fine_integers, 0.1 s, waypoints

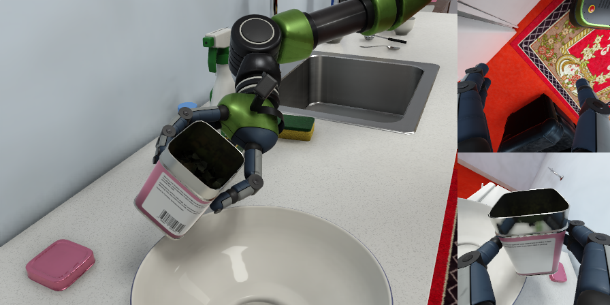R 802 24 196, 79 57 -21, 57 -59 57, 68, tips 0 -44 145, 12 41 147, -12 41 146. L 568 399 37, 0 0 -100, -100 0 0, 126, tips 0 75 145, 12 -74 147, -12 -74 147. Camera 879 461 470, -24 -84 -49, -96 29 -4
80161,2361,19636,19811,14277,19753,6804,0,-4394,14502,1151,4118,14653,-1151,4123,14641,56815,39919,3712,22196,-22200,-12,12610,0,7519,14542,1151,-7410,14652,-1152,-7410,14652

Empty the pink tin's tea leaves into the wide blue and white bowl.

80162,2360,19436,17099,15121,18721,5357,0,-2633,14241,1152,2733,14465,-1152,2636,14449,56806,39907,3729,22206,-22209,-8,12610,0,7519,14542,1151,-7410,14652,-1152,-7410,14652
